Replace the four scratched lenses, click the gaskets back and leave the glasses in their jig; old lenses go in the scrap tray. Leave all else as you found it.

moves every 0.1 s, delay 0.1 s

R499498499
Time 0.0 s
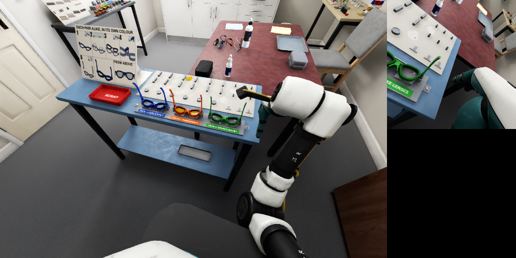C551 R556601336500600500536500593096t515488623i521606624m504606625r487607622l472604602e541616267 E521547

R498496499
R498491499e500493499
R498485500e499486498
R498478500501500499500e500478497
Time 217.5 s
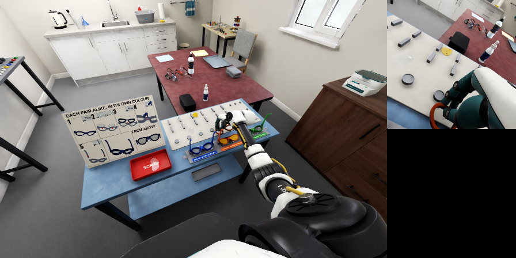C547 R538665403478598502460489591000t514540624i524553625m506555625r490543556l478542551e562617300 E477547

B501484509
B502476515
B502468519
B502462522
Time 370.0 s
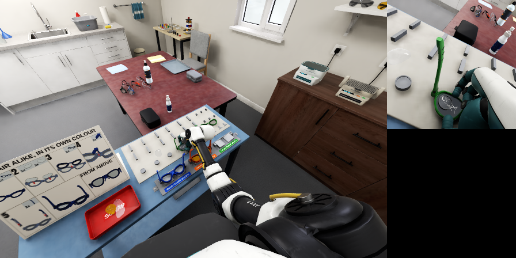C547 R485677376479597486440498580019t517523607i517569608m506543566r491540559l479540553e529628287 E477547

Rm500501499r499501499
R499498499
R499497499
R499492499
R499487499
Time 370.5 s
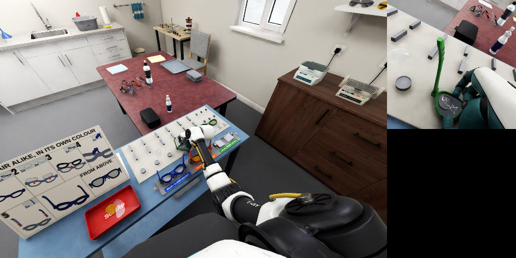C547 R485677376479597486440499580019t517523607i517569608m506545564r490541558l479541552e529628287 E477547

R497485502
R495486507
R489487516
R482489525
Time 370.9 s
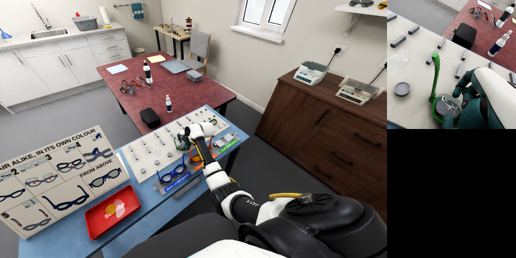C547 R484672377479597486440498580019t517523607i517569608m506545564r490541558l478541552e528627289 E477547

R476489532
R474490534
R477490530
R483491521
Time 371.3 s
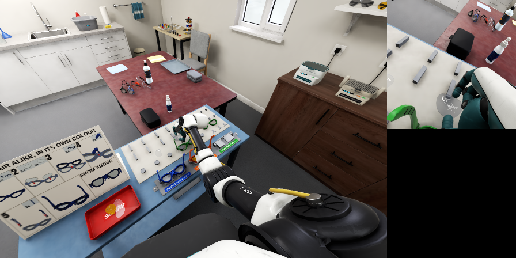C547 R477669387479597485440499580019t517523607i517569608m506545564r490541558l478541552e521618301 E477547

R491494511
hold
hold
hold
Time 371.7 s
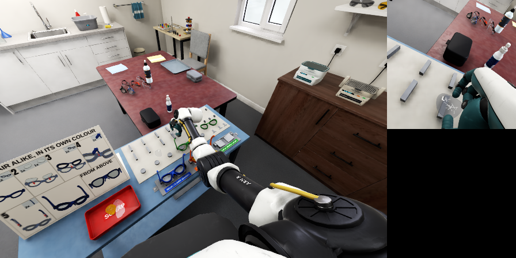C547 R471667395479597485440499580019t517523607i517569608m506545564r490541558l478541552e517611307 E477547

hold
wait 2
R499499499
hold
hold
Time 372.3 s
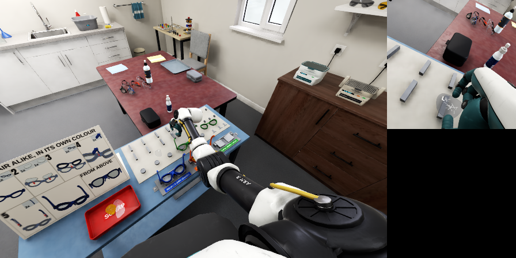C547 R471667395479597486440499580019t517523607i517569608m506545564r490541558l478541552e517611307 E477547

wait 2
R501498499 B500500501
R502498499 B499500502
R503498500 B499500503
R505498500500501500500 B499499504
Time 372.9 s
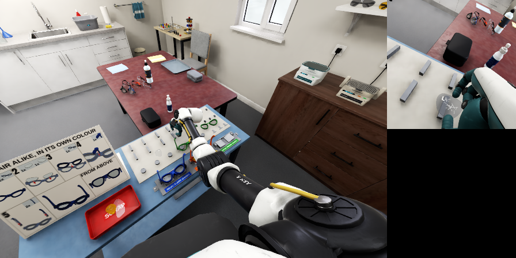C547 R471667395479597486440499580019t517523607i517569608m506545564r490541558l478541552e517611307 E477547

R506498501 B498499506
R507499502500502500500 B498499507
R508498502500502500500 B498499508
R509498503500502500500 B497499510
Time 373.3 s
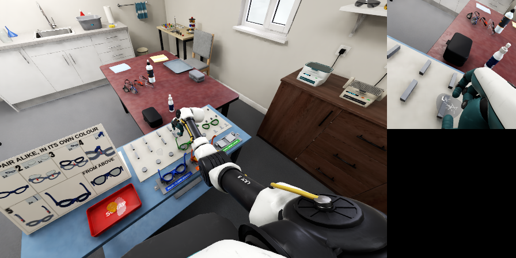C547 R474667396478597486441499581019t517523607i517569608m506545564r490541558l478541552e518611308 E477547

R511498503500502500500 B497499511
R512498503500503500500 B497499512
R513498503500503500500 B496499513
R514498504501503500500 B496499514
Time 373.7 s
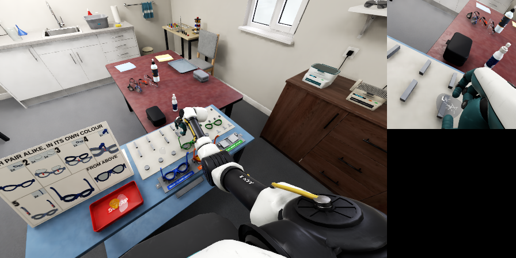C547 R479667398478597486444499583019t517523607i517569608m506545564r490541558l478541552e521611308 E477547

R515498503501503500500 B496498514
R516498504500504500500t498503499i501494497r500501500 B495498516
R518499505500504500500 B495498517
R519498504500504500500 B495498518
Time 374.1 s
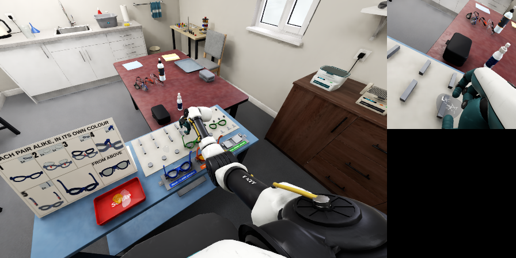C547 R485667400477597488448498586019t516523607i517569608m506545564r490542558l478541552e524612308 E477547

R519498504500504499500 B495498519
R520498505500504499500 B494498520
R521498504500504500500 B494498520
R523498504500504500500 B494498521
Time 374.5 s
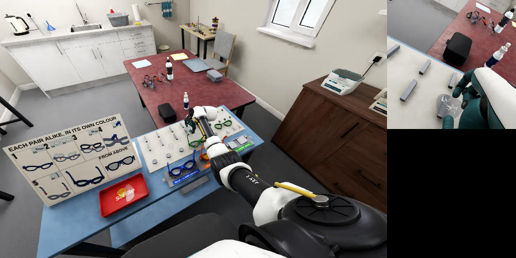C547 R493667403477597489453499588019t516522607i517569608m506545564r490542558l478541552e528613309 E477547

R523498504500505500500 B494498522
R524498504500505500500 B494498523
R524498503500505500500 B494498522
R525498503501505500500 B493497523
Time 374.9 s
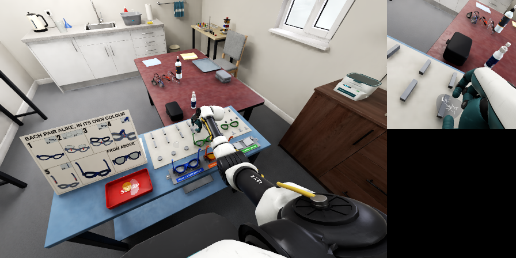C547 R502667405476597490459499591019t516522607i517569608m506545564r490542558l478541552e534613309 E477547

R526498502501505500500 B493497524
R527498501500505500500 B493497525
R527498501500505500500 B493498525
R526498502500506500500 B493498525
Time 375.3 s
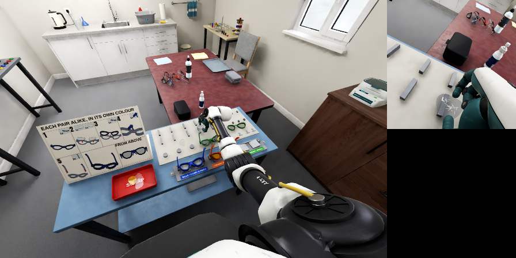C547 R513667407475597492465499594019t516522607i517569608m506545564r490542558l478541552e540614308 E477547

R527498501500506500500 B493497525
R527498500500506500500 B493497525
R528498499500505500500 B493497525
R528498499500505500500 B492498526
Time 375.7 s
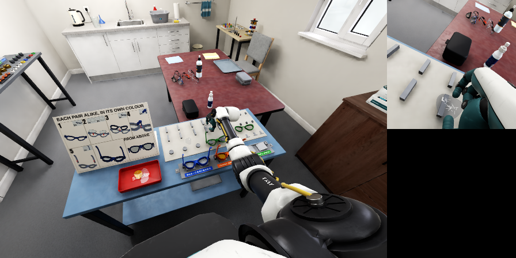C547 R524667408475597494473499596019t516522607i517569608m506545564r490542558l478541552e547615307 E477547

R528498499500505499500 B492498526
R527498498500506500500 B493497525
R526498497500506500500 B493497525
R527499497500505500500 B493497525
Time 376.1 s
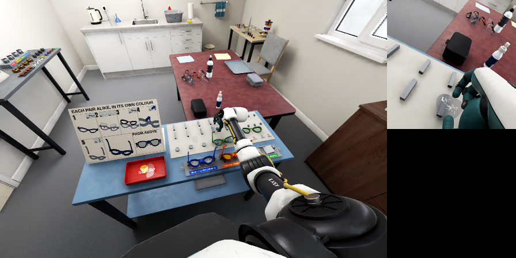C547 R535667408474597496481499598019t516522607i517569608m506545564r490542558l478541552e553615306 E477547

R527498497500505500500 B493497525
R526498496500505500500 B493498524
R525498495500505500500 B493498524
R525497494501505499500 B493498523
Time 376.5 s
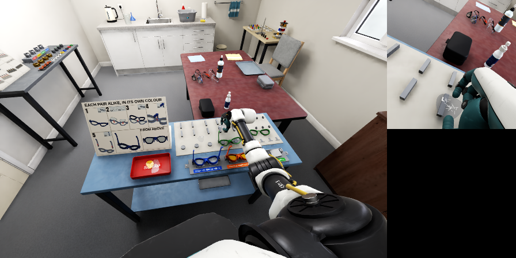C547 R546668407474597498488499599019t516522607i517569608m506545564r490542558l478541552e560615304 E477547

R524498495501505500500t501503498i501494498 B494497523
R524498495500505500500 B494497523
R523498495500505500500 B494498521
R522498494500505500500 B494498521
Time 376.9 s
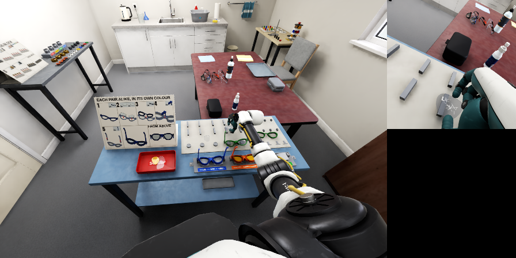C547 R556667406474597500495499600019t517522607i517569608m506545564r490542558l478541552e567614301 E477547

R521498493500504500500 B494498520
R520498493500504500500 B494498520
R520498493500504500500 B495498518
R517498494500504500500 B495498517
